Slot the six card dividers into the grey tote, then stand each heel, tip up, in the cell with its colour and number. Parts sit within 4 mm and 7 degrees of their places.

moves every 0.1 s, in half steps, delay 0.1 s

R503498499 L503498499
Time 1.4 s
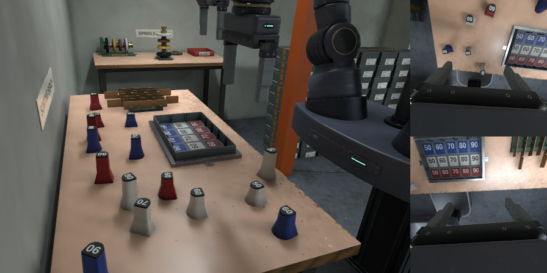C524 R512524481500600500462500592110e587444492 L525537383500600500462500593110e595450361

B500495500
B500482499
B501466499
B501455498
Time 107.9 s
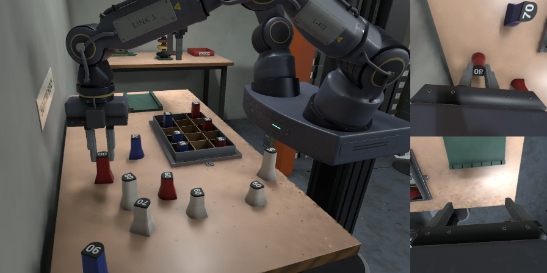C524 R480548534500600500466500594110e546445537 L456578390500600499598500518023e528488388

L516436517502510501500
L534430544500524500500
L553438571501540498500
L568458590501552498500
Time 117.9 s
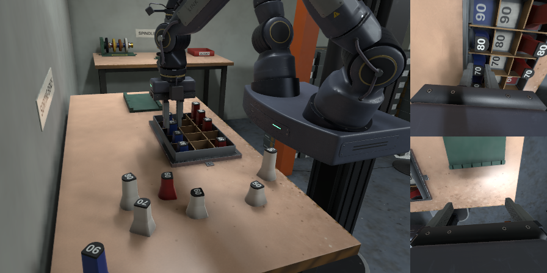C524 R480548534500600500466500594110e546445537 L488580442500600500594500534023e536467412

hold
hold
hold
L503496499
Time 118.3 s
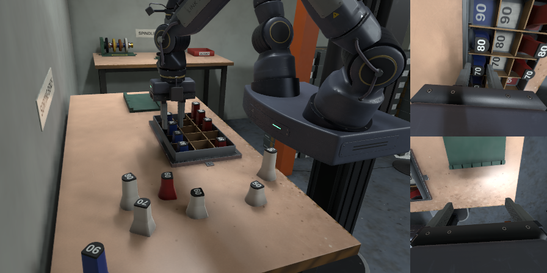C524 R480548534500600500466500594110e546445537 L488580442500600500594500534033e536468412

L503488499
L503478499
L503462499
L506450495500500500509
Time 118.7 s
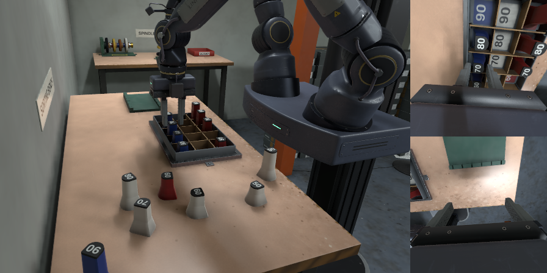C524 R480548534500600500466500594110e546445537 L488577442500600500594500534033e537466411

L522456484500498500500
L543476469500496500500
L568490450500494500500
L587496435500492500500
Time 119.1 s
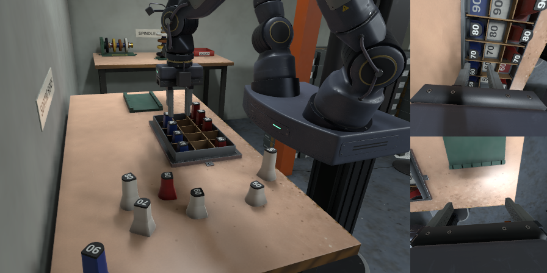C524 R480548534500600500466500594110e546445537 L494570437500600500593500536041e544460408

L599498426500490500500
L604500423500490500500
L603500425500490500500
L600498427500490500500
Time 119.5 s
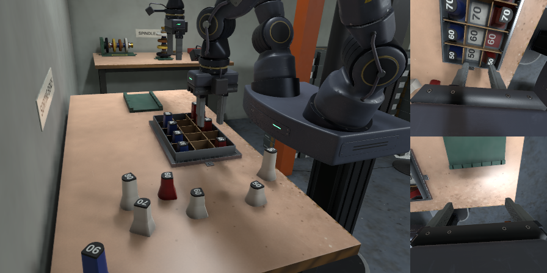C524 R480548534500600500466500594110e546445537 L515569422499600500590500543042e559452399

L603498425500490500500
L601500425501492498500
L595500431499492497500
L581500442498492499500
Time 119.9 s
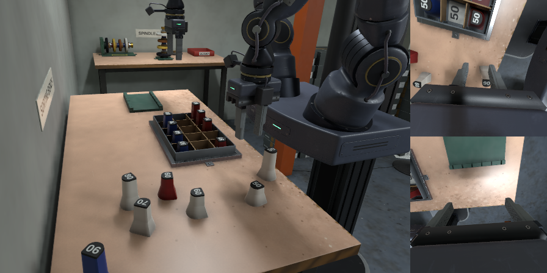C524 R480548534500600500466500594110e545445537 L539569404499600501587500550042e581446389

L552498462
L527498481500498500500
L511500493
hold
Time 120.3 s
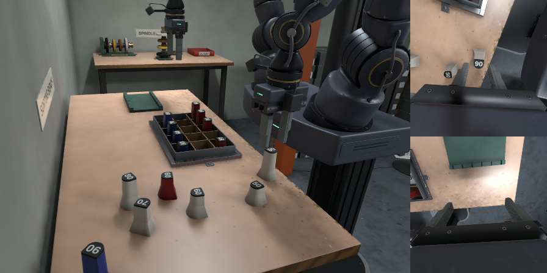C524 R480548534500600500466500594110e545445537 L547569399499600501586500552042e589445388

hold
L502498501
L502500501
L502508501
L501516503498502499500
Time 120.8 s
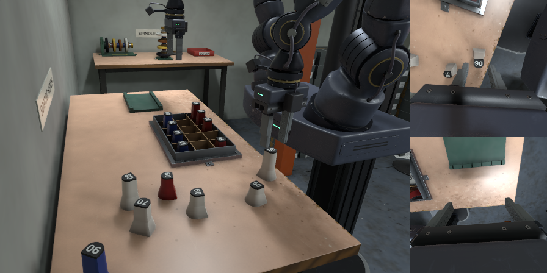C524 R480548534500600500466500594110e545445537 L547570399499600500586500552042e588445388

L499524502
L500528500498502499500
L500522500e464506508
L502512501500500500460e479502508
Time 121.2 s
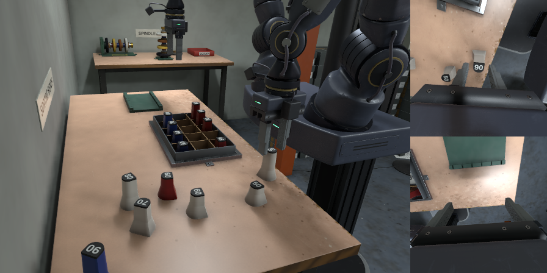C524 R480548534500600500466500594110e545445537 L546575399500600499586500551042e581447388

L502506501500500500460
L502502501500500500460
hold
L503498499500500500464
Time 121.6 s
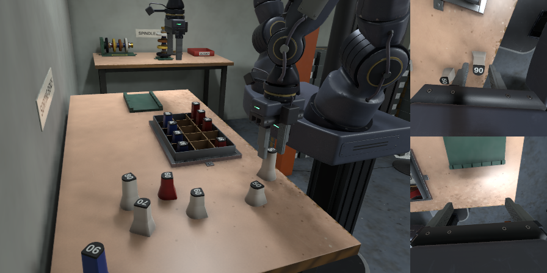C524 R480548534500600500466500594110e545445537 L546576399500600499586500551036e578447389

hold
hold
L500492500
L499480502
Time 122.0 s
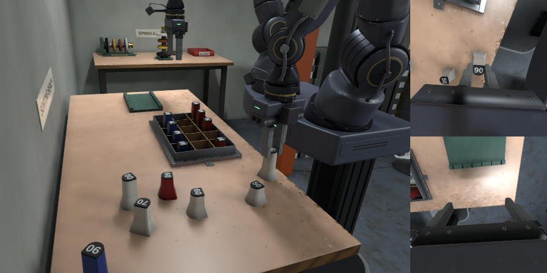C524 R480548534500600500466500594110e545445537 L547576399500600499586500551023e578447389

L496458507499498502500
L491434516502492501500
L474422538502478501500
L456422562500464500500
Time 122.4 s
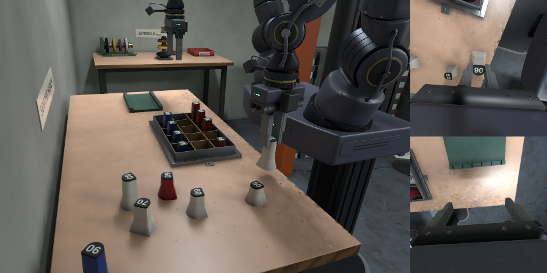C524 R480548534500600500466500594110e545445537 L545568401500600499585500553023e588445389

L438442583500454500500
L431468594500450500500
L428488597502446501500
L427496599502444501500
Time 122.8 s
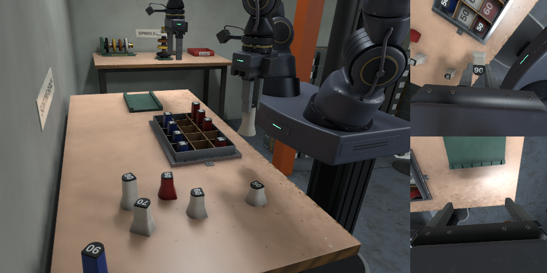C524 R480548534500600500466500594110e545445537 L533555417500600499564501577023e585444395

L428500597501446503500
L428500597501446503500
L425500598501444503500
L427500594501444503500
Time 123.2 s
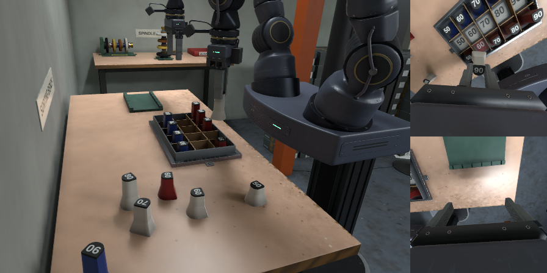C524 R480548534500600500466500594110e545445537 L516555438500600500528500596023e568446408

L428508595501446503500
L429518593500446500500
L436536585500452500500
L446550573501458503500
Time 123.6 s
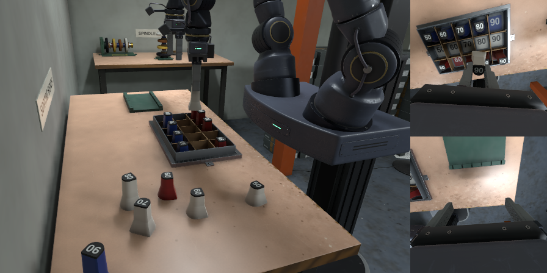C524 R480548534500600500466500594110e546445537 L500557459500600500488501599023e554453426

L465544546501472503500
L483526522501486503500
L494512505
hold
